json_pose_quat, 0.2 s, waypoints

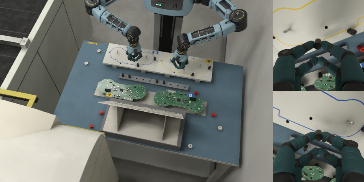R 413 -139 108, 1 0 -100, -43 90 0, 8, tips 19 -12 130, 19 13 130, -19 5 128, -19 -5 128. L 411 144 108, 1 0 -100, 41 91 0, 9, tips 19 11 130, 19 -14 131, -19 -6 128, -19 5 128. Base. Camera 1445 155 1526, -49 -14 -86, -23 97 -3
{"right": {"position": [0.413, -0.139, 0.108], "rotation": [0.005, -0.222, 0.975, 0.000], "gripper": 0.008, "thumb": [0.019, -0.012, 0.130], "index": [0.019, 0.013, 0.130], "middle": [-0.019, 0.005, 0.128], "ring": [-0.019, -0.005, 0.128]}, "left": {"position": [0.411, 0.144, 0.108], "rotation": [0.007, 0.210, 0.978, 0.000], "gripper": 0.009, "thumb": [0.019, 0.011, 0.130], "index": [0.019, -0.014, 0.131], "middle": [-0.019, -0.006, 0.128], "ring": [-0.019, 0.005, 0.128]}, "base": [0.000, 0.000, 0.000]}

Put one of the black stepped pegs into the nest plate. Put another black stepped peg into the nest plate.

{"right": {"position": [0.349, -0.163, 0.107], "rotation": [-0.002, -0.222, 0.975, 0.000], "gripper": 0.000, "thumb": [0.019, 0.004, 0.122], "index": [0.019, -0.014, 0.115], "middle": [-0.019, -0.014, 0.116], "ring": [-0.019, 0.014, 0.116]}, "left": {"position": [0.346, 0.165, 0.106], "rotation": [0.000, 0.210, 0.978, -0.001], "gripper": 0.000, "thumb": [0.019, -0.001, 0.125], "index": [0.019, 0.004, 0.123], "middle": [-0.019, 0.004, 0.123], "ring": [-0.019, -0.005, 0.123]}}
